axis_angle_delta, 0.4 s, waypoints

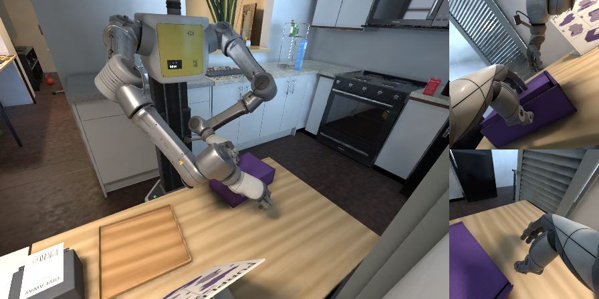R 743 -33 893, -25 35 -90, 85 53 -3, 53, tips 13 16 134, 25 85 135, 6 85 136, -11 85 131. L 539 -7 879, 55 11 -83, -81 -15 -56, 55, tips 13 -16 134, 25 -86 135, 6 -87 135, -11 -87 131. Base. Camera 1099 -416 1397, -69 49 -53, 55 83 5

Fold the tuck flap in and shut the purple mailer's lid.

right position: -6.7 -7.0 4.2; rotation: -0.57 -0.51 -0.64 18.2; gripper: 5.2; thumb: 0.0 0.1 0.0; index: 0.0 0.0 0.0
left position: -0.2 -0.1 -1.0; rotation: -0.77 -0.37 -0.52 0.3; gripper: 5.2; thumb: 0.0 -0.1 0.0; index: 0.0 0.1 0.0; middle: 0.0 0.4 0.0; ring: 0.0 0.0 0.0
base: 0.0 0.0 0.0
